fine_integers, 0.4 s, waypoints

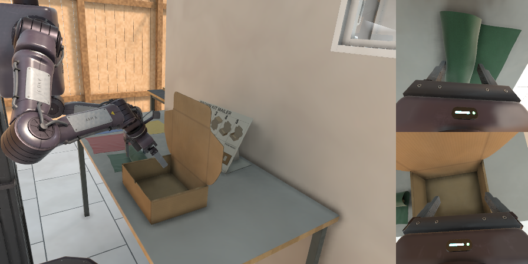R 416 -227 1005, 56 0 -83, 0 -100 0, 110. L 451 178 842, 0 0 -100, -100 -1 0, 76. Base. Camera 74 -1120 1461, 46 82 -34, 88 -47 6
41553,-22702,100528,-30011,42,-9242,11000,45079,17837,84221,-22253,22132,35,7646,0,0,0

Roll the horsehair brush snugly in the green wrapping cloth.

41563,-22703,100527,-30019,40,-9234,11000,45078,17870,84226,-22274,22140,8,7046,-4,-2,4
